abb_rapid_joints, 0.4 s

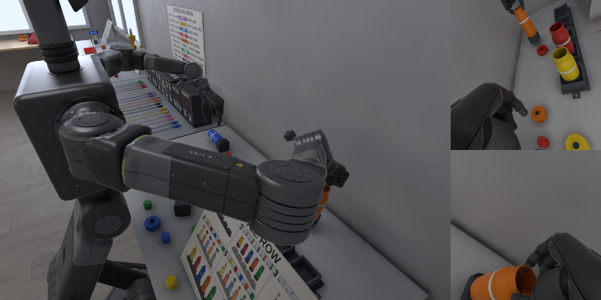R joints 85 52 -101 90 -124 49 -126, 572 -283 192, 0 0 -100, 100 0 0, 19, tips 15 22 124, 15 69 125, 6 45 62, -10 43 56, -22 42 51. L joints 81 63 -92 101 106 -50 -34, 450 239 220, -3 -1 -100, -45 89 1, 34, tips 15 -13 124, 15 -80 126, 6 -43 74, -10 -41 66, -21 -39 60. Torso joints 390. Base. Camera 33 -664 732, 39 73 -56, 88 -48 -1
T_ROB_R: MoveAbsJ [84.8,51.7,-100.9,90.2,-123.8,48.8,-125.8], vmax, fine, tool0;
T_ROB_R: g_MoveTo 19.4;
T_ROB_R: Set_thumb [14.8,22.3,124.1];
T_ROB_R: Set_index [14.9,68.6,125.1];
T_ROB_R: Set_middle [6.4,44.9,62.3];
T_ROB_R: Set_ring [-9.7,43.2,55.7];
T_ROB_R: Set_little [-22.1,41.9,50.9];
T_ROB_L: MoveAbsJ [81.1,63.4,-92.0,100.6,105.6,-49.6,-34.0], vmax, fine, tool0;
T_ROB_L: g_MoveTo 34.1;
T_ROB_L: Set_thumb [14.6,-12.5,124.3];
T_ROB_L: Set_index [14.7,-80.2,125.6];
T_ROB_L: Set_middle [6.5,-43.1,73.9];
T_ROB_L: Set_ring [-9.7,-40.7,66.2];
T_ROB_L: Set_little [-21.5,-39.0,59.7];
Set_torso [390.4];
Set_base [0.0,0.0,0.0];

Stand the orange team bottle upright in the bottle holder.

T_ROB_R: MoveAbsJ [89.9,58.8,-99.0,103.8,-124.1,58.8,-120.1], vmax, fine, tool0;
T_ROB_R: g_MoveTo 3.8;
T_ROB_R: Set_thumb [16.7,44.5,118.6];
T_ROB_R: Set_index [17.9,47.5,119.0];
T_ROB_R: Set_middle [6.4,44.9,63.3];
T_ROB_R: Set_ring [-9.8,43.5,55.6];
T_ROB_R: Set_little [-21.6,41.5,51.2];
T_ROB_L: MoveAbsJ [81.2,63.5,-92.1,100.8,105.5,-49.6,-33.9], vmax, fine, tool0;
T_ROB_L: g_MoveTo 34.2;
T_ROB_L: Set_thumb [14.8,-12.4,125.0];
T_ROB_L: Set_index [14.7,-80.4,125.6];
T_ROB_L: Set_middle [6.5,-44.0,73.3];
T_ROB_L: Set_ring [-9.8,-40.8,66.4];
T_ROB_L: Set_little [-20.6,-39.2,59.4];
Set_base [0.1,0.0,0.0];
